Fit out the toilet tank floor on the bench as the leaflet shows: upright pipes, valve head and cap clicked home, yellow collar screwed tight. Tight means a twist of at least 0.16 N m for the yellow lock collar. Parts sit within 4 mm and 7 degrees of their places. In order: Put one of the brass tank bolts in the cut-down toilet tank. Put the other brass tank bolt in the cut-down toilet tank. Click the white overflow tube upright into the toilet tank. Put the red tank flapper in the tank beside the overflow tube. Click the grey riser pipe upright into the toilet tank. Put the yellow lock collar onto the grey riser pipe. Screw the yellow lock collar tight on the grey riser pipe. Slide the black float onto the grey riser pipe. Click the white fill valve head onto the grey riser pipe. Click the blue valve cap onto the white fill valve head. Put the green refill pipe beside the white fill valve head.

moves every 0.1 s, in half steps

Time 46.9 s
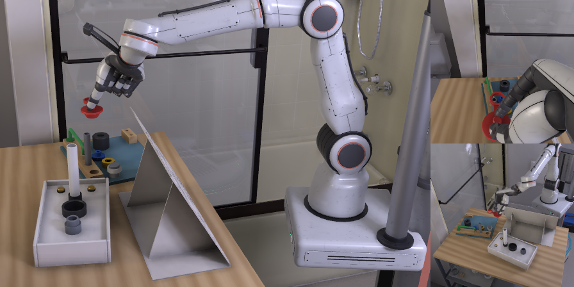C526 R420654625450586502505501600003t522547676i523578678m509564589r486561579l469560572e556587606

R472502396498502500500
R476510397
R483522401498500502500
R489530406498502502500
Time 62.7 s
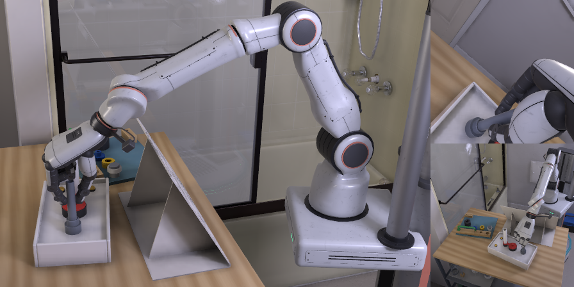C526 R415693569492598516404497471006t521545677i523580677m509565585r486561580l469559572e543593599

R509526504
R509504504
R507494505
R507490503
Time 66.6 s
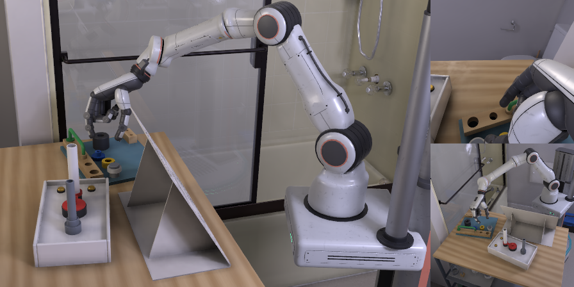C526 R421698670492590457402500518036t521527677i521606678m509562605r486557594l470555585e538601640

R506582554488510503500
R506574534493508504500
R504560518497506503500
R503544505498504502500
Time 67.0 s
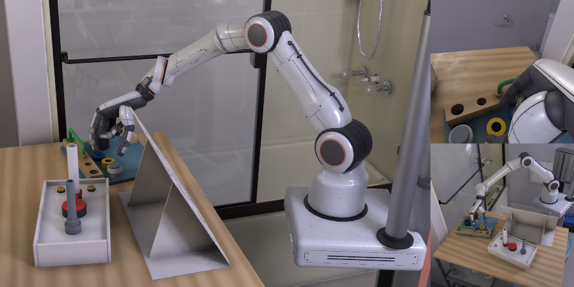C526 R421712677489587452403501522036t521527677i521606678m509562605r486557594l470555585e533609649

R502530500
R502514498
hold
hold
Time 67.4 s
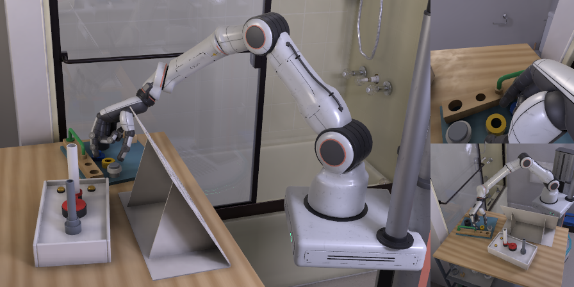C526 R421716677488587451403500523036t521527677i521606678m509562605r486557594l470555585e532611650

hold
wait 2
R503498495
hold
hold
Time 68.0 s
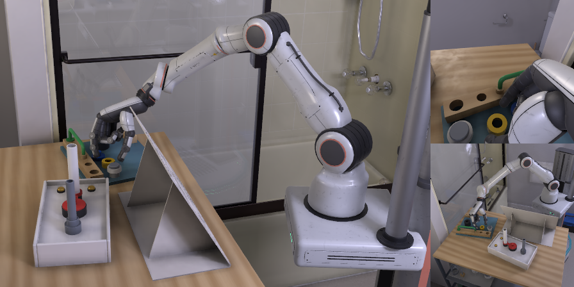C526 R421716676488587452403500523036t521527677i521606678m509562605r486557594l470555585e533610649

hold
R500510498t500505500i500497500
R500520498t500506500i500495500
R502522498t500506500i500495500
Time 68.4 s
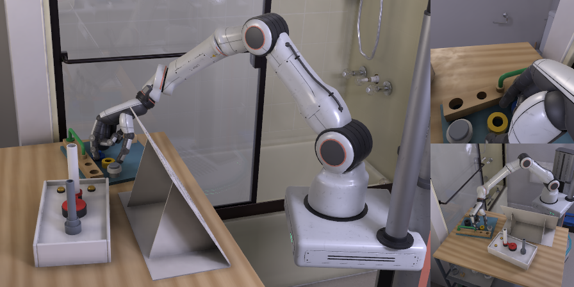C526 R421718676489587452403500523031t521531677i522604678m509562605r486557594l470555585e532611650

R502514500t500505500i500495500
Rt500505500i500495500
R502500500t500505500i500495500
Rt500505500i500495500
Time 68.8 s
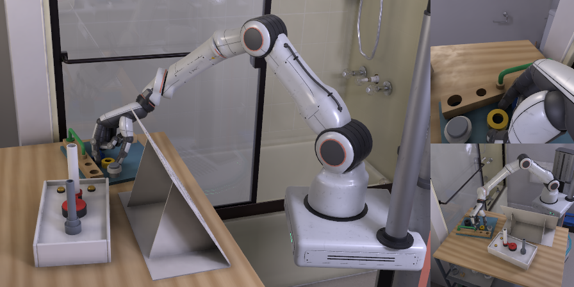C526 R421720676488587452403500523022t522537677i522598678m509562605r486557594l470555585e531612650

Rt500505500i500495500
Rt499501500i499495500
Rt500507498i500494498m500500499r500501499l500500499
R502496498t500514496i501487496m500500496r500500496l500500496
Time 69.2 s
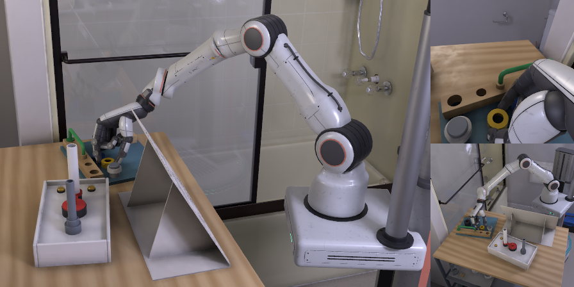C526 R421720676488587452403500523019t522539677i521595678m509562605r486557593l470555584e531612650

R501480496498500498500t501518495i502485496m500500495r500500496l501500496
R500460492497500495500t501510498i501491498m500500495r500500496l501501496
R497438478491500486500t501508498i501492498m500500495r500500496l501501496
R495426460484498477500t501507498i501492498m500500496r500500496
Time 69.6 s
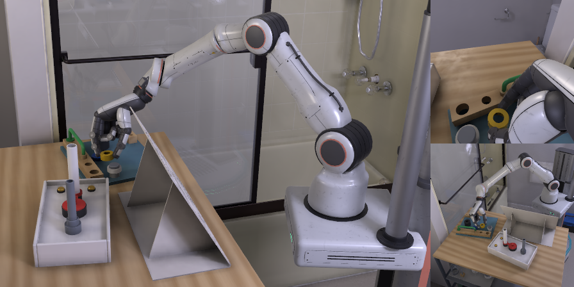C526 R421711673494585447403508523018t521540676i522596678m509562598r486557587l470556578e532610649

R492424448485498471500t501509498i501490498m500500496r500501496l500501497
R493428442486500466500t502512497i502489497m500500496r499501496l500501497
R492432440488502466500t502514497i502487497m500500496r499501496l500501497
R493440442492504465500t502515496i502485496m500500496r499501497l500501497
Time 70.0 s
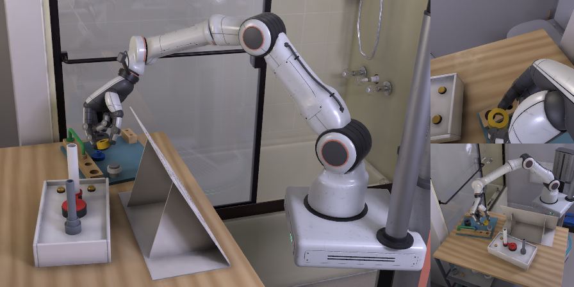C526 R420696661513578439408533523017t521540676i522595678m509562593r486558582l469558575e530610644

R492444440496506464500t502517496i502484496m500501496r500502497
R494446438500508463500t502518496i502483496l500501498
R494450438505510466500m500502498r500502498l500501499
R494454438509512467500r499502499
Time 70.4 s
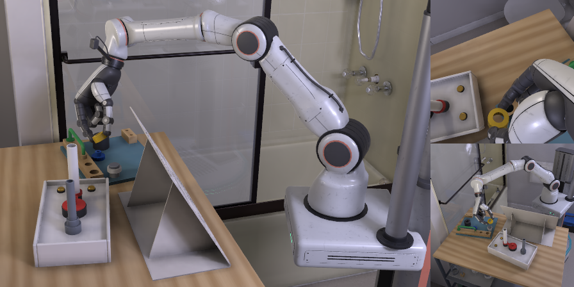C526 R419685648528574439422554531018t521541676i522595678m509564589r486560580l469559572e525611638

R496456437511514469500
R498458437514516472500
R498460437517518476500
R498462437522518479500
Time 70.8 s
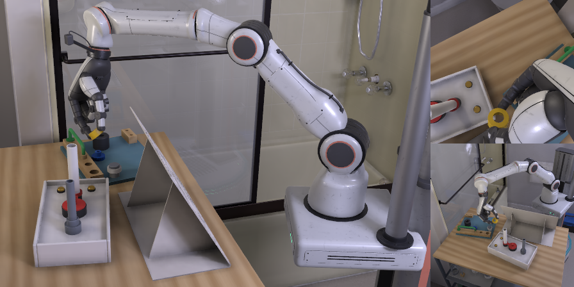C526 R419677635534575444439563548018t521541676i522595678m509564589r485561580l469559572e521612630

R499466434523520484500
R501468434524522488500
R502468436525522492500
R500470436526522496500
